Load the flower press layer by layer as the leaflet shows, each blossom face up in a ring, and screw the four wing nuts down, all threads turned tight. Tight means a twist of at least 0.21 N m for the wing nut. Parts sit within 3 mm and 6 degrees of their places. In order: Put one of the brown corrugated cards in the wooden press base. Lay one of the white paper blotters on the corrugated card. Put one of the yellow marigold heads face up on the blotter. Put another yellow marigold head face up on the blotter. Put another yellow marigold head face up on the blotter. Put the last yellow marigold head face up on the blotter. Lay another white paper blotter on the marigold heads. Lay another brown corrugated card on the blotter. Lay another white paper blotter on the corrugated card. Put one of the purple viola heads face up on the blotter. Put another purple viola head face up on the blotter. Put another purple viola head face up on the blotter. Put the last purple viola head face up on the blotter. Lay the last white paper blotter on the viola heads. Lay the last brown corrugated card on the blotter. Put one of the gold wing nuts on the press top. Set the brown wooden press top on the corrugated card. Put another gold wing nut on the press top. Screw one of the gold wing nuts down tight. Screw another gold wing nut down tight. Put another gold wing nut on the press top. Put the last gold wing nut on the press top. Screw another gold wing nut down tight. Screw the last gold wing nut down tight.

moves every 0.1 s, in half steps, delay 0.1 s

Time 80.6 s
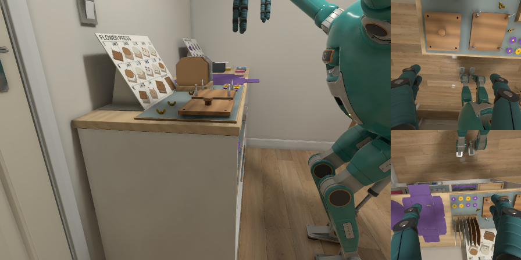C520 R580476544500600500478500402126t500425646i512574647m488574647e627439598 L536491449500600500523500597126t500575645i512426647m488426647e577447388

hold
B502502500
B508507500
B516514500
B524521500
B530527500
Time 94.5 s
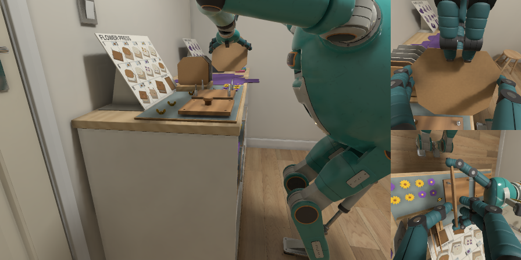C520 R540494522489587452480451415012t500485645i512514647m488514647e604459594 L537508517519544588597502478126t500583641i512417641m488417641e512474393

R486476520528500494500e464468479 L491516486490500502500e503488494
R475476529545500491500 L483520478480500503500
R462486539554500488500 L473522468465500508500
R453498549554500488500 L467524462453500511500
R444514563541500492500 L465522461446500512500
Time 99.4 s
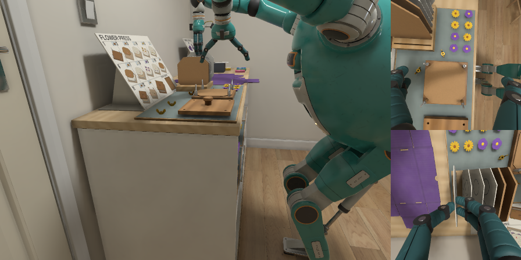C520 R508508565500600500478500402000t500491646i512506647m488506647e582458585 L531514500510588547598501478126t500591635i512410637m488410637e516456400

R592462483484500502500e583498536 L531460597538500490500
R602466479477500503500e597508538 L527464604537500491500
R603470480466500506500e608518538 L527466604535500492500
R599472482459500508500 L525470600535498492500
R585480485455500509500 L522482586531498491500
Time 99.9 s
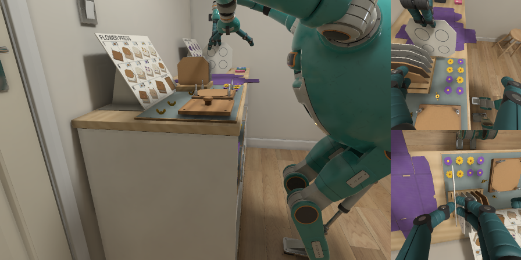C520 R534498560494598479479478405000t500491646i512506647m488506647e609461595 L539503528517565574598500478126t500591635i512410637m488410637e515460414

R568486488455500509500 L517494569525500494500
R547490492466500506500 L509502545520500497500
R527496495480500503500 L503506525513500498500
L502506510
R501500499
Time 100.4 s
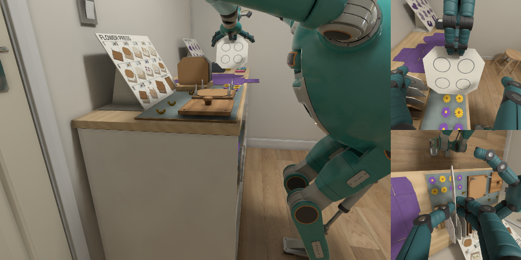C520 R547495557488587452481450415000t500491646i512506647m488506647e625466597 L543501542519550584597500478126t500591635i512410637m488410637e515464421

R500500500499500499500 L500500500
hold
hold
hold
L500506508504500499500
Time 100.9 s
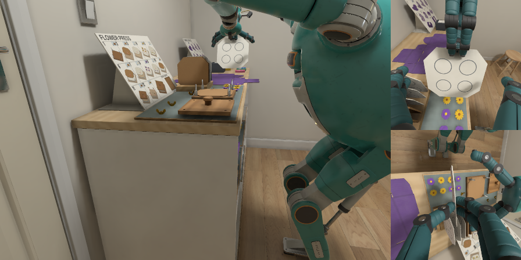C520 R548495557489587451481450416000t500491646i512506647m488506647e624466597 L543501542519550584597500478126t500591635i512410637m488410637e515464421

L502512516508500500500
L503520525511500500500
L503522531514500497500
L503522531511500497500e498532525
L505516527506500500500e500520525
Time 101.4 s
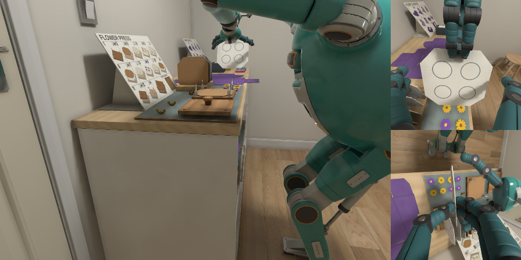C520 R547495557489587451481450416000t500491646i512506647m488506647e624466597 L543506548520542589597501477126t500591635i512410637m488410637e514470426

L506510523503500500500e503514520
L504506515e502510513
L502502507e500508506
R500500500 Le500504503
hold
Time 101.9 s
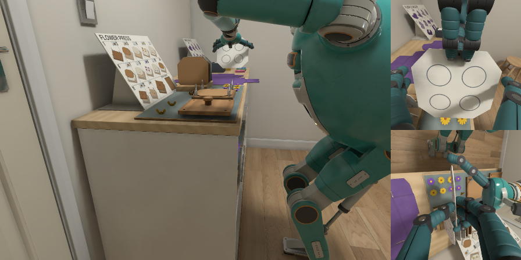C520 R547495557489587451481450416000t500491646i512506647m488506647e624466597 L544508553520540589597501477126t500591635i512410637m488410637e515473429

hold
Lt500495504i500506504m500506504
Lt500487509i500514509m500513509
Lt500487508m500513508
Lt500497501i500503501m500502501
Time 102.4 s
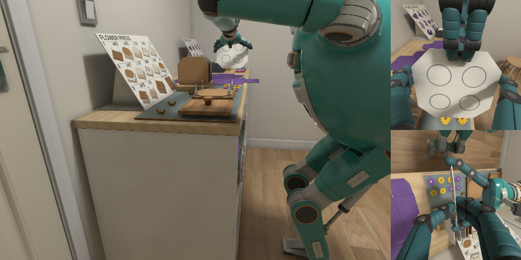C520 R548495557489587451481450416000t500491646i512506647m488506647e624466597 L544508553520540589597501477126t500584641i512418643m488418643e514473429

Lt500499500
hold
Lt500495502i500503501m500503501
Li500504502
Lt500496502
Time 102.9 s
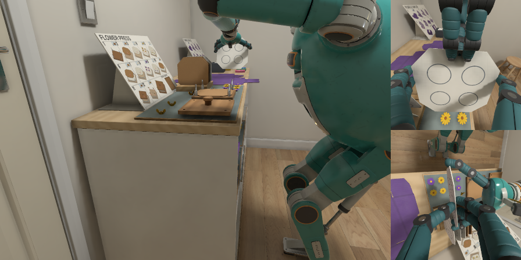C520 R547495557489587451481450416000t500491646i512506647m488507647e624466597 L544508553520540589597501477126t500583640i512418642m488418642e514473429

Ri500498499m500498499
Rt500501500i500499500m500499500
Rt500499500i500501500m500501500
Rt500498500i500502500m500502500
Rt500496500i500503500m500503500
Rt500495500i500505500m500504500
